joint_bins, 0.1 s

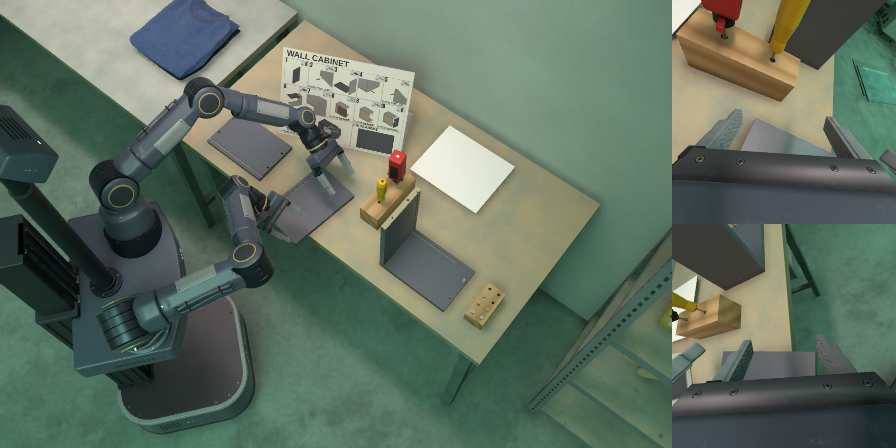R joints -13 88 48 85 60 -94 162, 516 86 107, 65 -32 -69, -72 -55 -42, 80. L joints 22 65 8 59 33 47 100, 682 207 109, 37 -67 -64, -66 -68 32, 104. Torso joints 571. Base. Camera 515 -844 1924, 6 45 -89, 98 -21 -4

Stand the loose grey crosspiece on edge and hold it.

128 128 128 128 128 128 128 186 128 128 128 128 128 128 128 241 128 124 141 123
